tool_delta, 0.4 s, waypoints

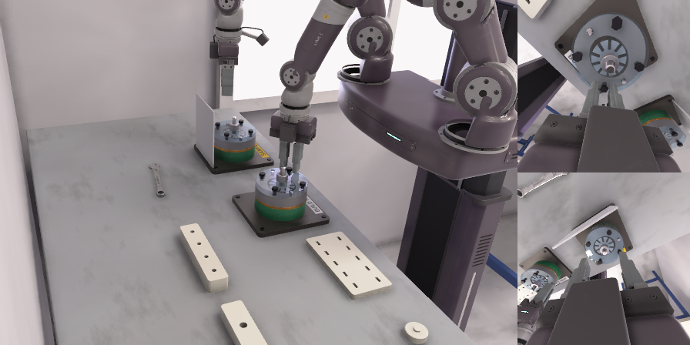R -57 474 1345, 0 100 0, -8 0 100, 56. L 105 576 1116, 1 100 0, -92 0 39, 20. Base. Camera 1527, 3 47 88, 100 -6 0

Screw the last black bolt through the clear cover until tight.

R500500500 L501500501499500424500 B500500500
